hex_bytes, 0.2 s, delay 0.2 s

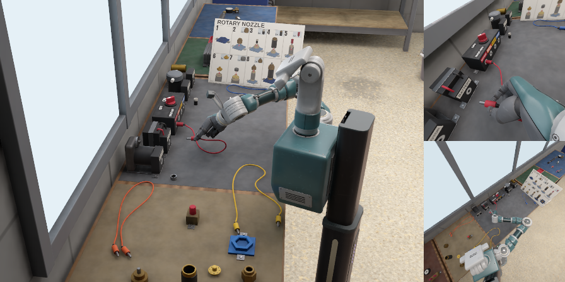R -55 1050 1766, -68 70 -21, 1 29 96, 3, tips 16 35 124, 16 60 126, 7 45 63, -10 43 56, -22 42 51. Base. Camera 1128, 0 52 86, 100 0 0

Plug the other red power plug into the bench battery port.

8708248A17EB807815FFF800800800800800800800800800800800800800800800800800800
